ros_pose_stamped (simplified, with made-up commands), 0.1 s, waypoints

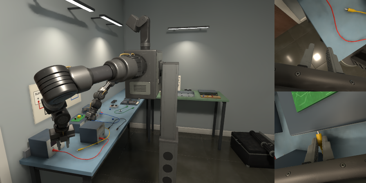R 561 -71 42, 25 49 -83, 6 -87 -49, 11. L 412 382 161, 23 -24 -94, -70 -71 1, 30. Base. Camera -152 1040 630, 23 -95 -22, -97 -24 -1
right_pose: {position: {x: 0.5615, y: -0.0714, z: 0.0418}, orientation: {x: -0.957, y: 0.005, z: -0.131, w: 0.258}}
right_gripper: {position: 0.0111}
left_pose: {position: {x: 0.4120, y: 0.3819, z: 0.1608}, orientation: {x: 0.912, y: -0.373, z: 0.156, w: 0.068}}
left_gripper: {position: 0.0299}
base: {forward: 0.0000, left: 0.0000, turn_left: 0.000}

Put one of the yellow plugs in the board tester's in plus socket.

right_pose: {position: {x: 0.5698, y: -0.0701, z: 0.0426}, orientation: {x: -0.957, y: 0.005, z: -0.132, w: 0.258}}
right_gripper: {position: 0.0000}
left_pose: {position: {x: 0.4130, y: 0.3821, z: 0.1610}, orientation: {x: 0.912, y: -0.373, z: 0.156, w: 0.067}}
base: {forward: 0.0003, left: 0.0000, turn_left: -0.001}
